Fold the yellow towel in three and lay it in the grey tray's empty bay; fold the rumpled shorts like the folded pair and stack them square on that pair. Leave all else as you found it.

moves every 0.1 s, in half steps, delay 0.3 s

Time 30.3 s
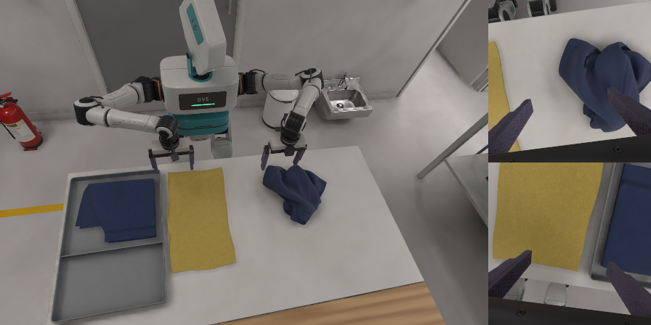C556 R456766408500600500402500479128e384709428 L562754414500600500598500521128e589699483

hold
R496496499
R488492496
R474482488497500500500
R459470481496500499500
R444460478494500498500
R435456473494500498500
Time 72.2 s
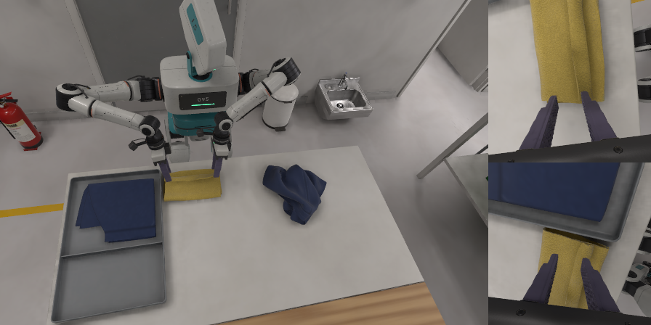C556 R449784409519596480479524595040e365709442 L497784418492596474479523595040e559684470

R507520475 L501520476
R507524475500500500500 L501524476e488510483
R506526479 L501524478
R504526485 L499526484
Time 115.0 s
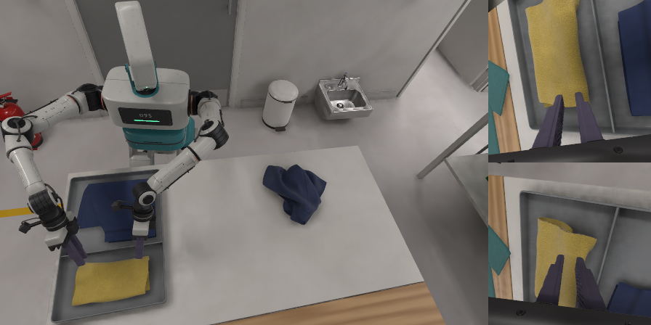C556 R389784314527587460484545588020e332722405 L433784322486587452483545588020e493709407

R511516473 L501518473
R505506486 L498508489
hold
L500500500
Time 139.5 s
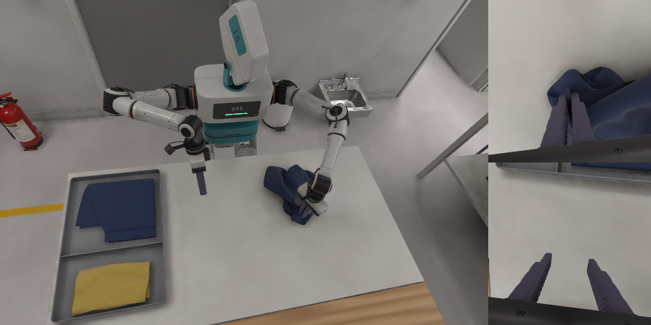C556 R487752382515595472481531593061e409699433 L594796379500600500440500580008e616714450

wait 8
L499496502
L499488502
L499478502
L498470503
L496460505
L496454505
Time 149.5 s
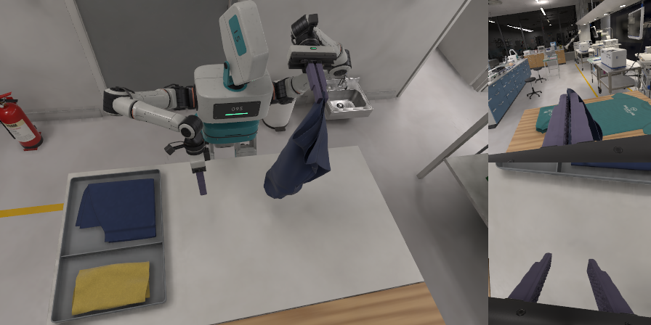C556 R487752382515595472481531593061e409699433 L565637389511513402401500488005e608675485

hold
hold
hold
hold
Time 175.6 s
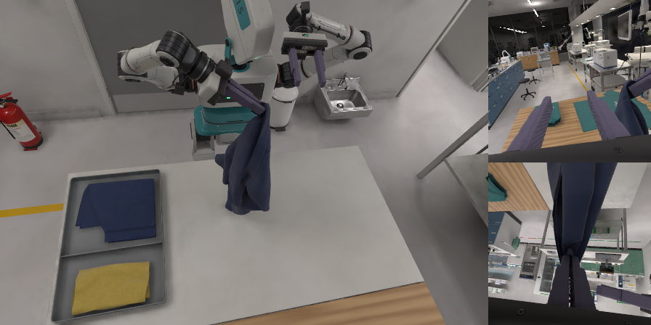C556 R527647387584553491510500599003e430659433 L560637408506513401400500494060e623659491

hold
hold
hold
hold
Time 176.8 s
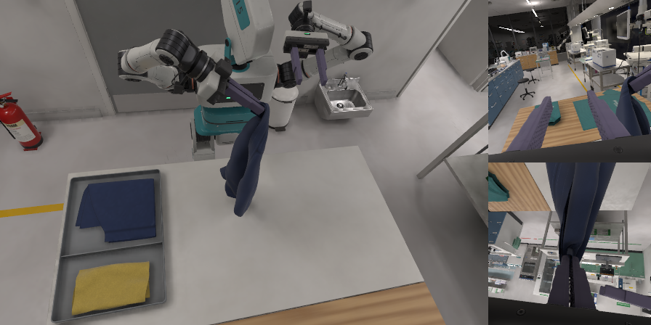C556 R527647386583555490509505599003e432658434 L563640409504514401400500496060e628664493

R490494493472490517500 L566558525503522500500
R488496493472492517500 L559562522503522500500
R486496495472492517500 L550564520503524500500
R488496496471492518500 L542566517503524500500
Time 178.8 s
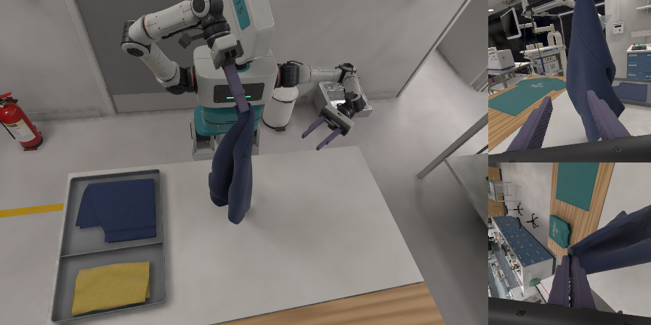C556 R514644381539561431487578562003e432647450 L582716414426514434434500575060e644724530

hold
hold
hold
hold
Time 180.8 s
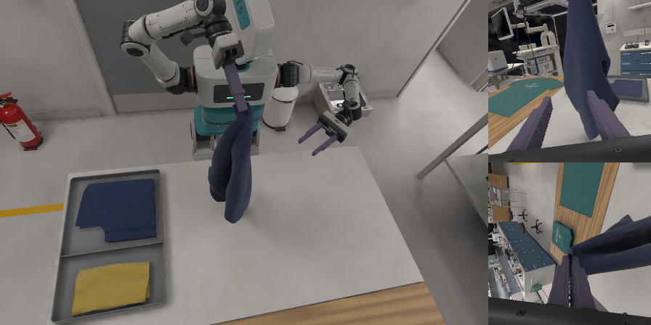C556 R514644381537560429487579560003e432647450 L581719413425514436435501576060e644724529

hold
hold
hold
hold
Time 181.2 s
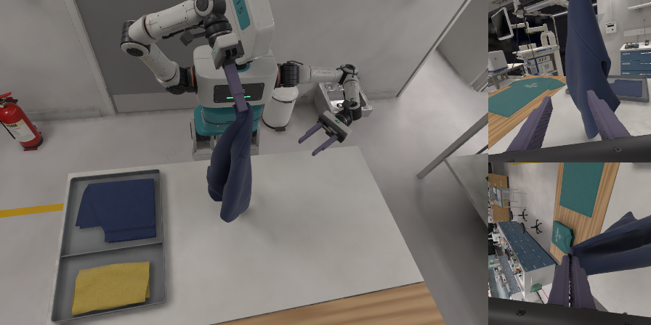C556 R514644381537560429487579560003e432647450 L581719413425514436435501576060e644724529

hold
hold
hold
hold
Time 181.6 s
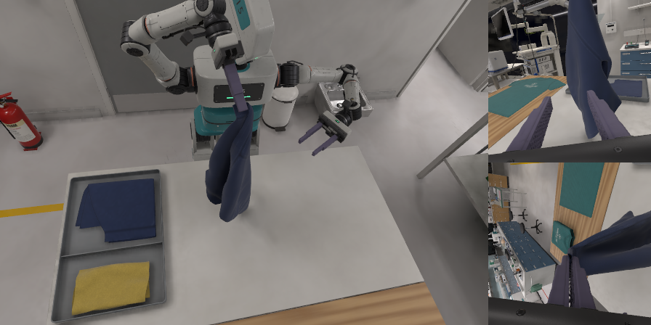C556 R514644381537560429487579560003e432647450 L581719413425514436435501576060e644724529

hold
hold
hold
hold
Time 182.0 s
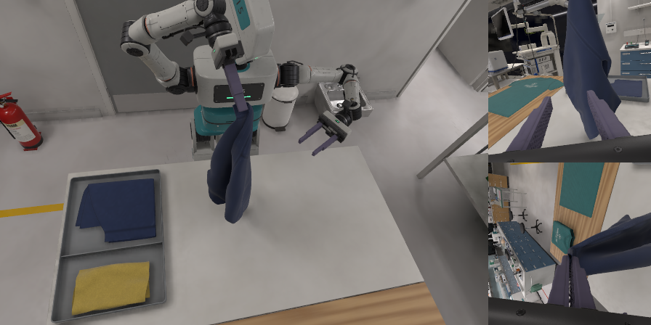C556 R514644381537560429487579560003e432647450 L581719413425514436435501576060e644724529

hold
hold
hold
hold
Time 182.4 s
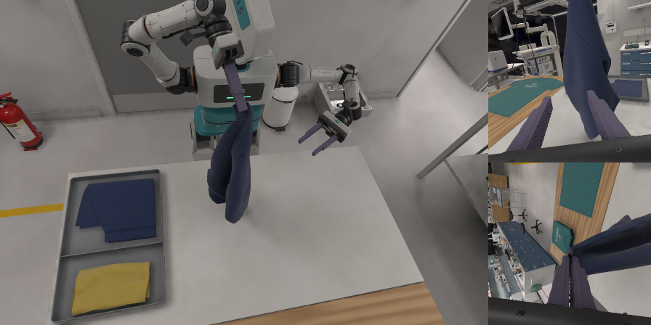C556 R514644381537560429487579560003e432647450 L581719413425514436435501576060e644724529

hold
hold
hold
hold
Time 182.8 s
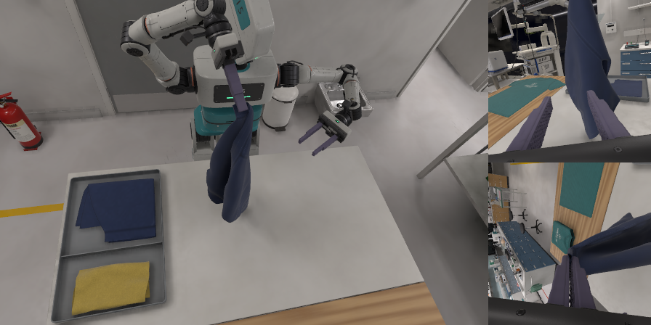C556 R514644381537560429487579560003e432647450 L581719413425514436435501576060e644724529

hold
hold
hold
hold
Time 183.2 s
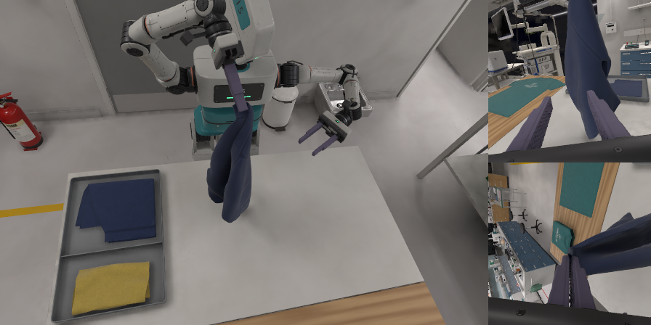C556 R514644381537560429487579560003e432647450 L581719413425514436435501576060e644724529

hold
R502498501498496499500e496506489 L498496499500502500500
R500498503497492498500e488512483 L500492497502504501500
R499496502495484496500 L500488493502506501500
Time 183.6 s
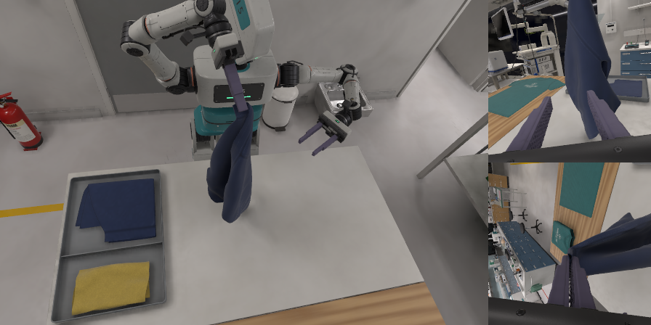C556 R514644381537560429487579560003e432647450 L581719413425514436435501576060e644724529

R500494503495478496500 L500484493499508502503
R501494506495472496500 L500478490498512503500
R502494507494468495500 L501474488498512503500
R501496508492464494500 L501472488499512502500
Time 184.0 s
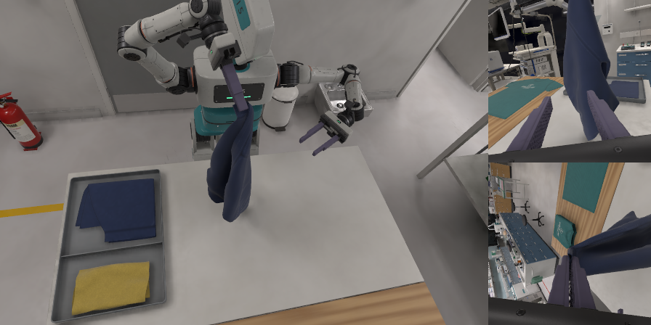C556 R514643381545558432482580557003e427651447 L581717412422513439439500579060e646721526

R501496508492464494500 L500474490499512502500
R501494508495466494500 L501474488499514502500
R501494508495466494500 L503474490499514504500
R500492507494466495500 L503474490499512504500
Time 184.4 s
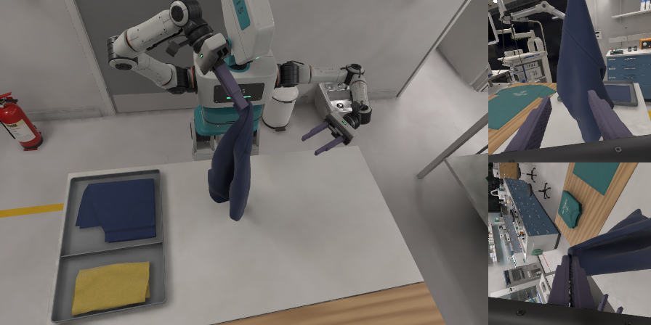C556 R514643383563553443472584547003e420658442 L581711409416511447446500584063e647714519

R497492508492466494500 L501474488499512502503
R497494510492466494500 L501472488499512502500
R497496510494466495500 L501472488498512503504
R499496512494466495500 L503474490499512504500
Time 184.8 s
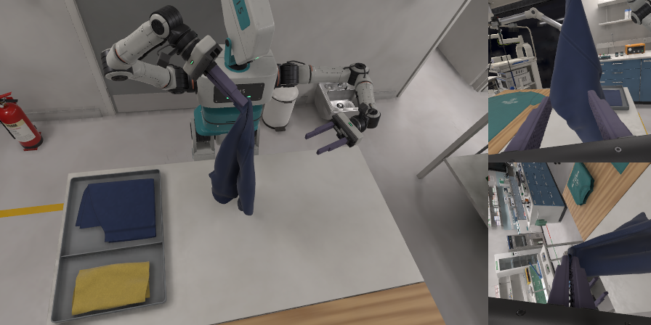C556 R514641385578548459465587535003e416664436 L582705407411509456455499589063e648707511

R500494510494466495500 L503476490500514503505
R497494510494466495500e509514482 L503474490499514502500
R497494510495466494500 L503474490498512503500e495488461
R496496512495468494500 L503474490499512504500e493490462
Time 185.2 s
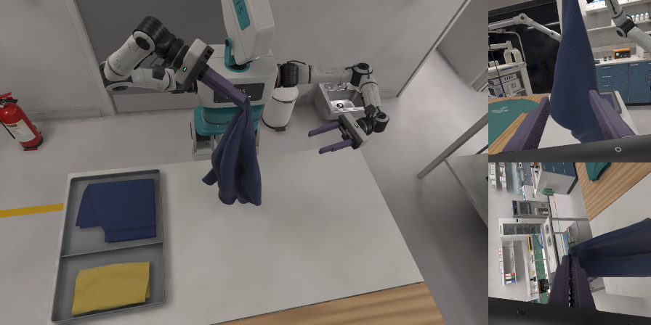C556 R513641386587544476461589523003e416668432 L582700405407507463463499593068e647703505

R496496512492468494500 L503476490500512503500
R497496510494470495500 L502476491499512502500
R496496509495474496500 L502478491499510502500
R498496506497482498500 L502484494499506502500
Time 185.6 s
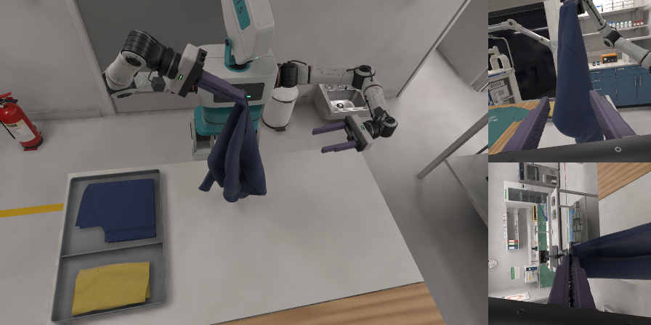C556 R512640389592539499461592507003e420672427 L583694402404505474474499597068e645698494

R499498504497488498500 L500492497
R499498504 L500496500
R499498502 L500498500500500500500
hold
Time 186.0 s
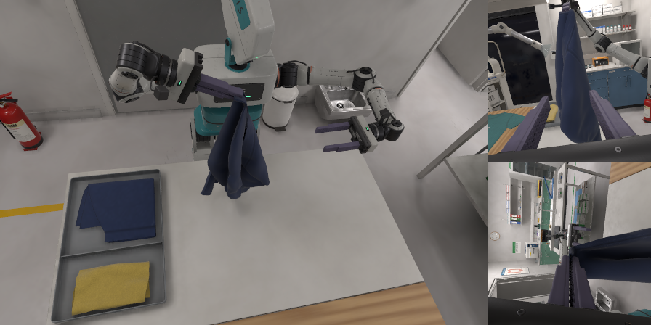C556 R512639390592537512463593499003e426672424 L583691401402504479479500598068e644696490

hold
hold
hold
hold
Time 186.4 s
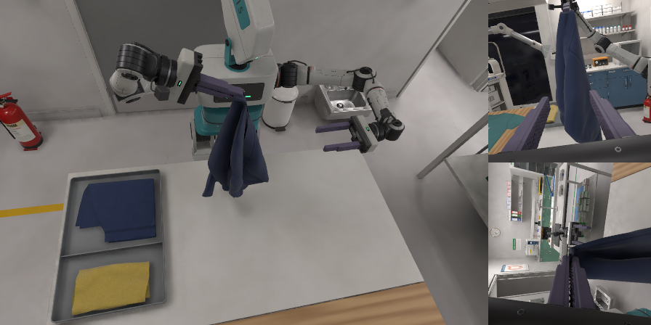C556 R512639390592537512463593498003e426672424 L583690401402504479479500598068e644696489

hold
hold
hold
hold
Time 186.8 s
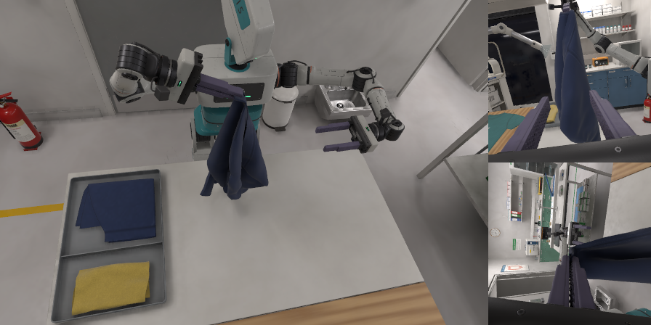C556 R512639390592537512463593498003e426672424 L583690401402504479479500598068e644696489

hold
hold
hold
hold
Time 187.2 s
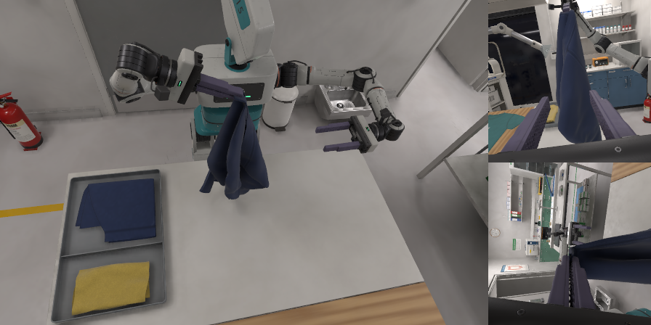C556 R512639390592537512463593498003e426672424 L583690401402504479479500598068e644696489

hold
hold
hold
hold
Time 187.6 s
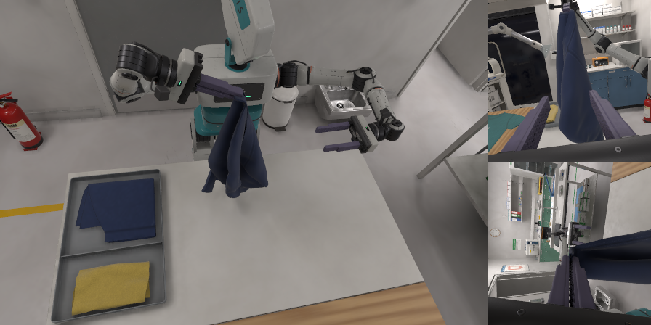C556 R512639390592537512463593498003e426672424 L583690401402504479479500598068e644696489

hold
hold
hold
hold
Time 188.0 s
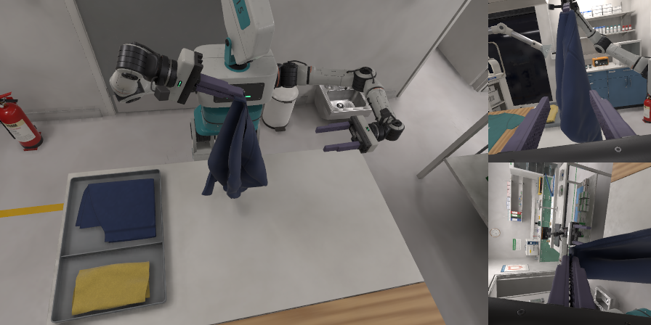C556 R512639390592537512463593498003e426672424 L583690401402504479479500598068e644696489

hold
hold
hold
hold
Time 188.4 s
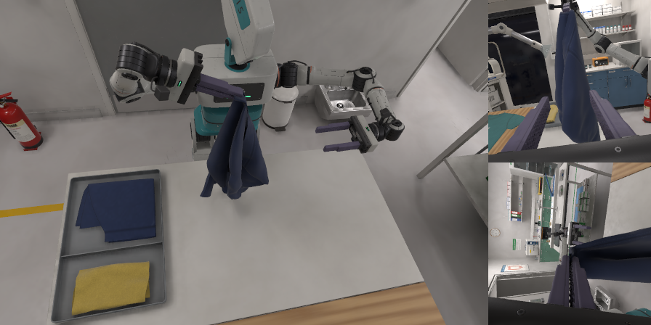C556 R512639390592537512463593498003e426672424 L583690401402504479479500598068e644696489

hold
hold
hold
hold
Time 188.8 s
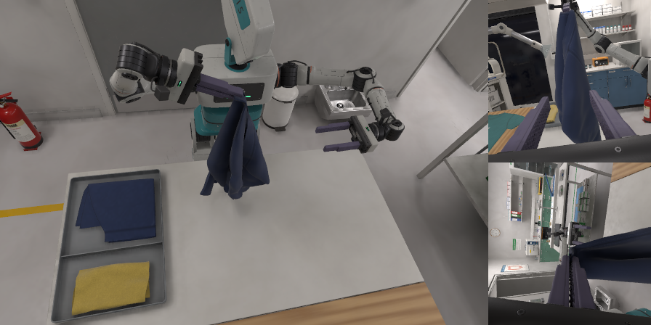C556 R512639390592537512463593498003e426672424 L583690401402504479479500598068e644696489

hold
hold
hold
hold
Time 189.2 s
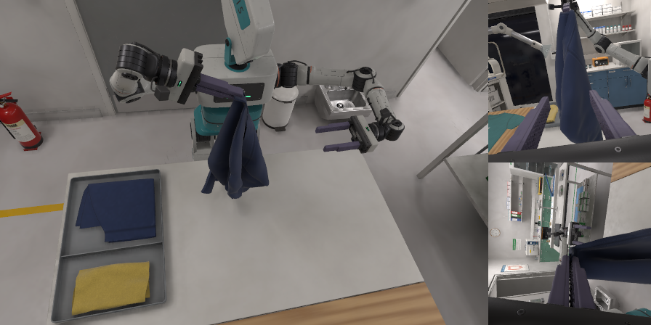C556 R512639390592537512463593498003e426672424 L583690401402504479479500598068e644696489

hold
hold
hold
hold
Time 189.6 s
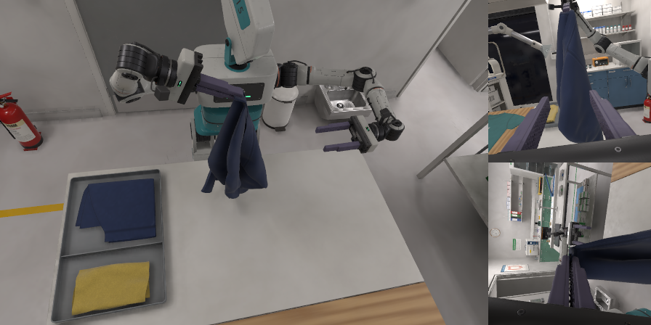C556 R512639390592537512463593498003e426672424 L583690401402504479479500598068e644696489

hold
hold
hold
hold
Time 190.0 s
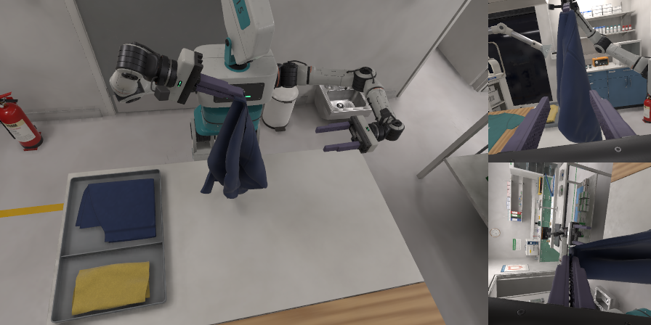C556 R512639390592537512463593498003e426672424 L583690401402504479479500598068e644696489

hold
hold
hold
hold
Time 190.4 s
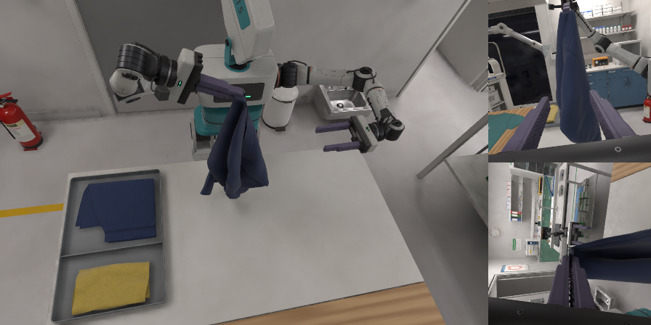C556 R512639390592537512463593498003e426672424 L583690401402504479479500598068e644696489

hold
hold
hold
R500498507501498498500 L500506497500504497504
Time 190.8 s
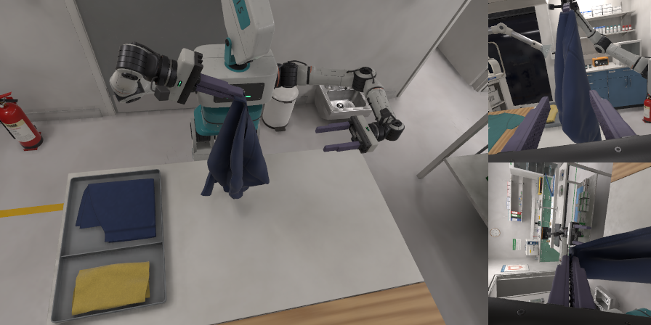C556 R512639390592537512463593498003e426672424 L583690401402504479479500598068e644696489

R501494516501494498500 L498514493499508494509
R499492527501488496500 L490526487501512488500
R500488540501482496500 L483538482502516481517
R499488547500478493500 L476546482503522477500
R500486553500474493500 L471552483501524476506
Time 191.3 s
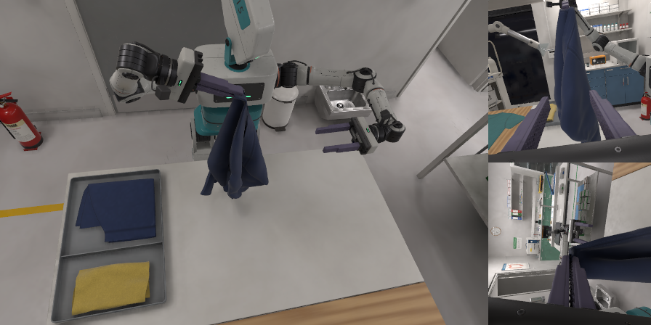C556 R512639393592536515463593498003e426673423 L583692400402507483483500598068e642695484

R500488553502474494500 L463554487501524476500e456480429
R502490554502476494500 L459554491500526477503
R501492551502478494500 L452552496497526480500
R499494547501480496500 L447554497498526483503
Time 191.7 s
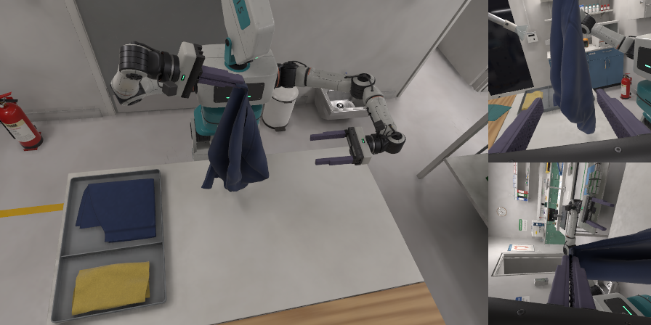C556 R512636403590533530468595492003e428674422 L577703396403524499499501600091e634691469

R502496544502480497500 L438552498498526486500
R503496542502482497500 L433550499497526488500
R502496537501484498500e506500499 L434546500497522488500
R500496533500486497500 L440540502497518488503
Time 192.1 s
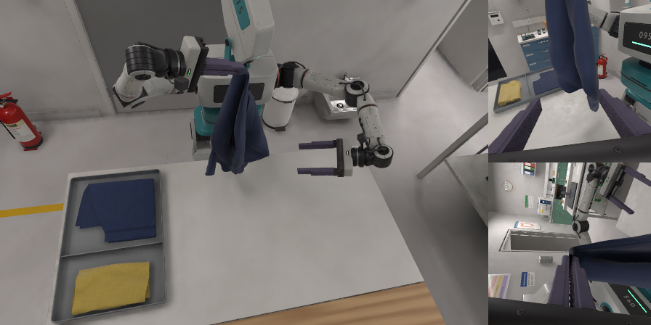C556 R512635414585529544473596489003e429675420 L567715395409537518519500598097e624691456

R500496523500490497500 L456528504496514492500
R502498511501494498500 L473516502498508496500e478496483
L488508499
R500500503
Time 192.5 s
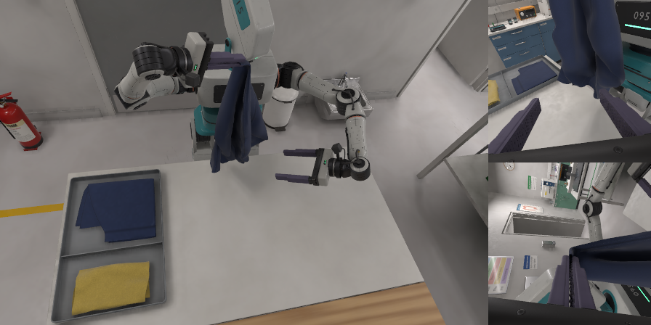C556 R512634422579528554475596486003e430675420 L553724395417546531535500594100e616692448

L499500502500500500500
R500498500
hold
hold
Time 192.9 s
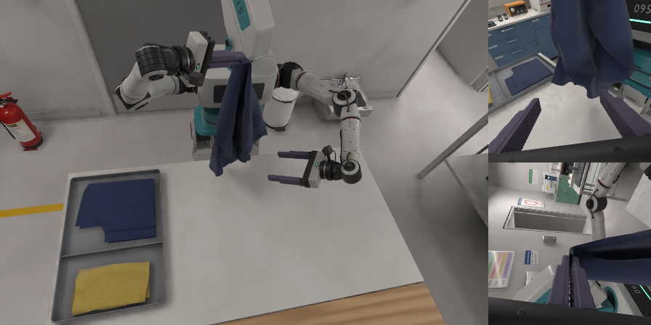C556 R512634423578528556476596486003e430676420 L550726395418547533537500593100e614692447

L502498501
hold
hold
hold
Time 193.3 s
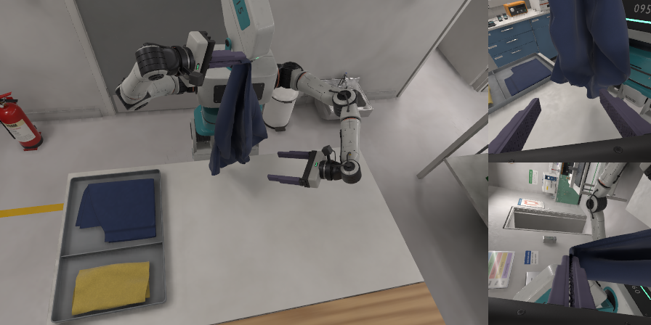C556 R512634423578528555476596486003e430676420 L550726395418547533537500593100e614692447

hold
hold
hold
hold
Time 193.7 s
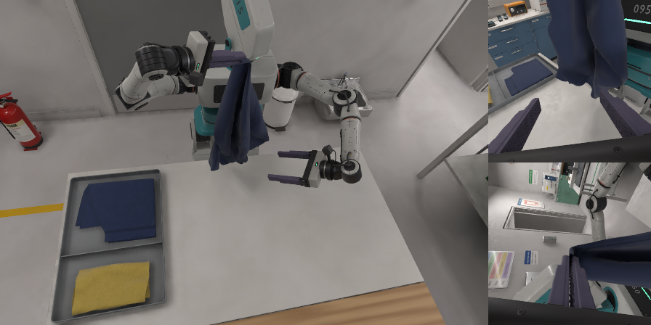C556 R512634423578528555476596486003e430676420 L550725395418547533537500593100e614692447

hold
hold
hold
hold
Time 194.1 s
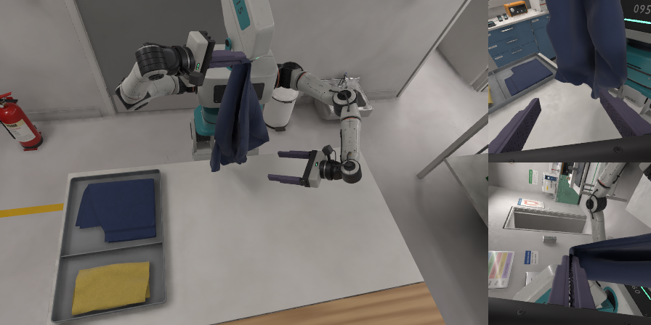C556 R512634423578528555476596486003e430676420 L550725395418547533537500593100e614692447

hold
hold
hold
hold
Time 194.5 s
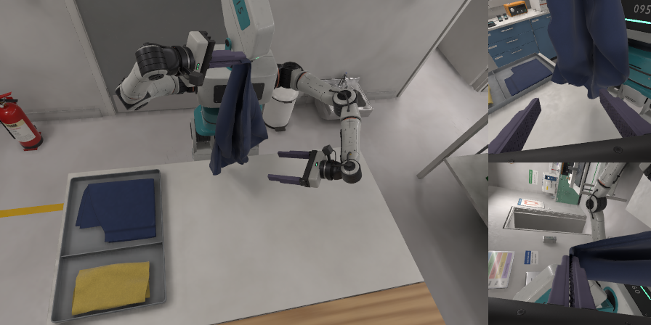C556 R512634423578528555476596486003e430676420 L550725395418547533537500593100e614692447

hold
hold
hold
hold
